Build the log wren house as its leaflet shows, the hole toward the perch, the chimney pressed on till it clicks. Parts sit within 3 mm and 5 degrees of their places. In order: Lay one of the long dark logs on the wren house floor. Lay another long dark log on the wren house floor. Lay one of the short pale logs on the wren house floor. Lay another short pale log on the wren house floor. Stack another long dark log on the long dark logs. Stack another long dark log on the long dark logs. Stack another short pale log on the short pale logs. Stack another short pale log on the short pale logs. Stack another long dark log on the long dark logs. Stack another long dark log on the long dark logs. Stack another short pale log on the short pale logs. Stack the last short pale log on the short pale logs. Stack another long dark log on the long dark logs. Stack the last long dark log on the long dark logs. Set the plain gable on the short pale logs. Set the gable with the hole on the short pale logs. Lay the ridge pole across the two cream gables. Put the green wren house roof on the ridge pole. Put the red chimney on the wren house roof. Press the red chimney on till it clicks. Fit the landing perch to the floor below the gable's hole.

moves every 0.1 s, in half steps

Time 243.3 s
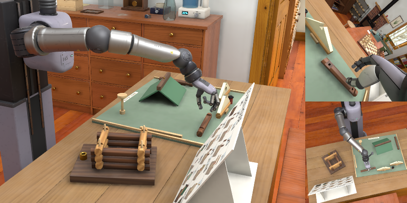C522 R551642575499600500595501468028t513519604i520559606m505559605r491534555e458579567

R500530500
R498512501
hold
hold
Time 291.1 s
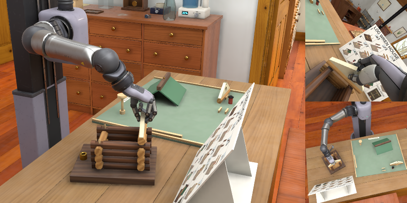C522 R496621507502600505600499494008t513529605i521549606m504549605r491536547e413575548

R500506503
R500506503
R500506503
R498504501
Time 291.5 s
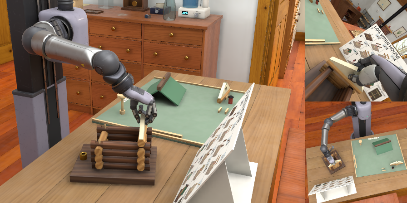C522 R496622507502600505600499494008t513529604i520549605m504549605r491536547e413575548

hold
R500500503
hold
hold
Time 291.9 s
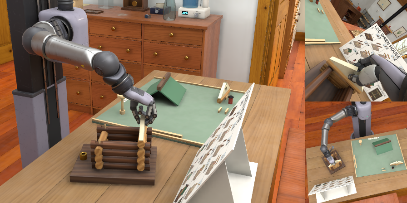C522 R496623507502600505600499494008t513529604i520549605m504549605r491536547e413575548

hold
R498506504498500501500
R499514506496500501500
R499514506
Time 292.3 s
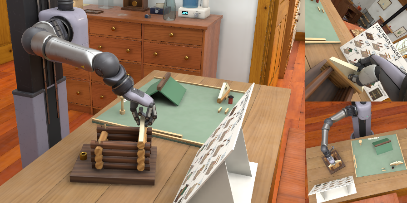C522 R496624507501600504600499494008t513529604i520549605m504549605r491536547e413576548

hold
R498500504498500501500
hold
hold
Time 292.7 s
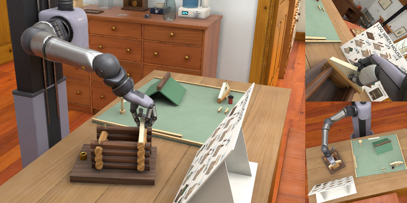C522 R496625507501600503600499494008t513529604i520549605m504549605r491536547e412576548

R500498503
Rt500506498i499497499m500498499
Rt501500500i500500501m500499500
Rt500499500i500502500m500502500
Rt500497500i500503500m500503500
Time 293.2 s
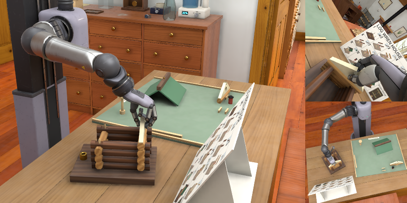C522 R496625507501600503600499494010t513527604i520550606m504550605r491536547e412576548

Rt500496500i500504500m500504500
Rt500495500i500506500m500506500r500499502
Rr500498505
Rm501503500r500498506
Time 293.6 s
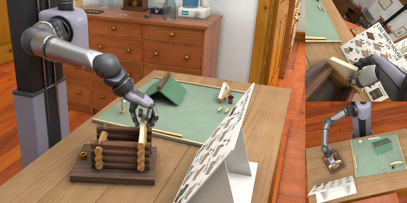C522 R496625507501600503600499494021t513523604i520556605m504556605r491535549e412576548

Ri500502500r500499505
Rt500499500
R498488501r500500502
R498472501e502498499
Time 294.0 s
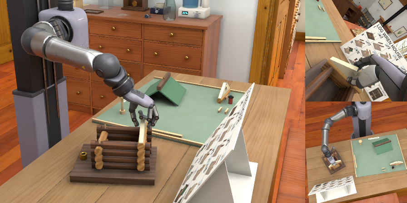C522 R496625507501600503600499494023t513522604i520558605m505557605r491534554e412576548

R500446503e498494501
R502418506e504478505
R517416527500506500500e502470506
R545434564498512501500e502466509
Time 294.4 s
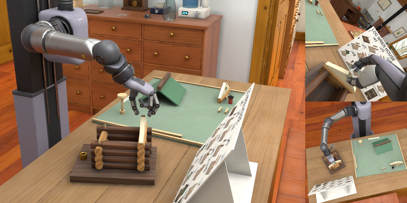C522 R496614508501600503600499493024t513521604i520558605m505557605r491534555e412573549

R570464601498518501500
R585484619498522501500
R589494624499522498500
R587498625499522498500
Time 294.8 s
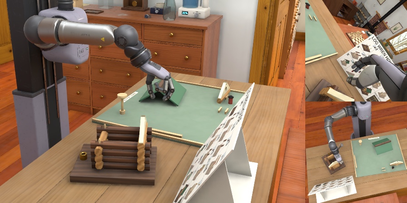C522 R509610525500600502598500482024t513521604i520558605m505557605r491534555e415566551

R583498620499522498500
R579498611500522500500e564462533
R567498597500518500500e561470533
R557500582500516500500e554478531
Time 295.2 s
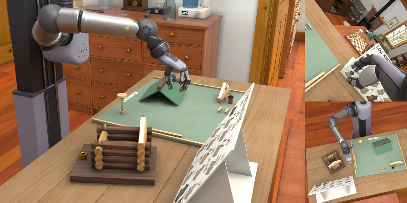C522 R523609544501600501595500470024t513521604i520558605m505557605r491534555e425560556

R541500559e542482525
R522500533500506500500e523490515
R507498515
hold
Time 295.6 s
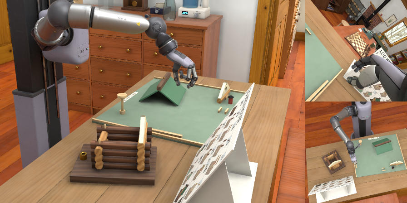C522 R528610551500600501594500466024t513521604i520558605m505557605r491534555e431557559

hold
hold
B500501501
B502505511
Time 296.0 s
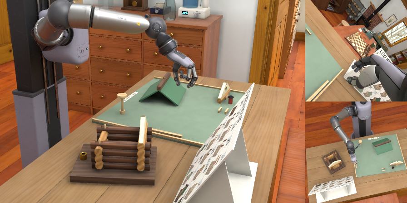C522 R528610552501600502594500466024t513521604i520558605m505557605r491534555e431557559

B504513528
B506522545
B508527554
R504498507 B508526554
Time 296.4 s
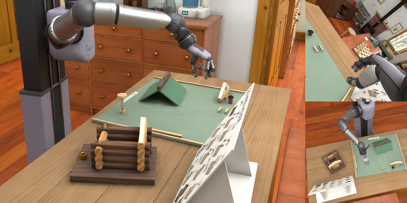C522 R548610579500600501598500479024t513521604i520558605m505557605r491534555e447557570

B506521545
B503513527
hold
hold
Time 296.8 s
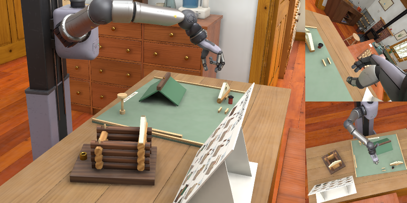C522 R556609593500600501599500486024t513521604i520558605m505557605r491534555e459557580

hold
hold
hold
hold
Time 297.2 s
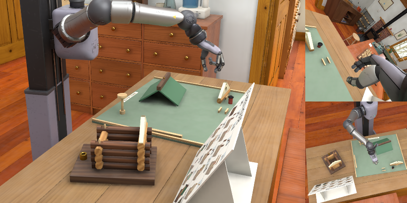C522 R555610592500600502599500486024t513521604i520558605m505557605r491534555e459557580

hold
hold
R509498526500504500500
R523498556500506500500
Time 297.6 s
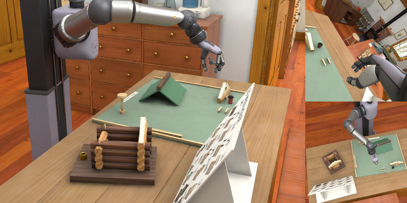C522 R556610593500600502599500484024t513521604i520558605m505557605r491534555e459557580

R538498590500510500500
R550498614497514500500
R557498629497516500500e573490592
R562500638497516500500
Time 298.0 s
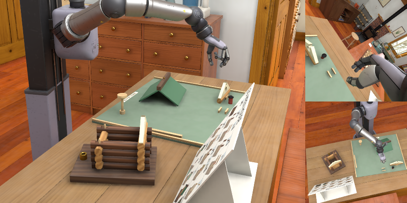C522 R564610612500600501597500477024t513521604i520558605m505557605r491534555e469554592

R562504641500516500500
R562510641500518500500
R556536630499518498500
R547568614499518498500
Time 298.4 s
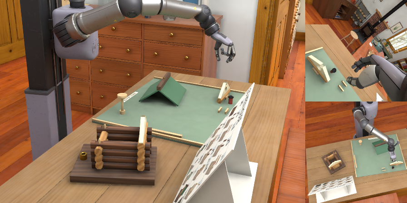C522 R575613635500600500594500467024t513521604i520558605m505557605r491534555e481557612

R534598579499516498500e545574580
R518612544500514500500
R507608518500512500500
R501594507499510498500
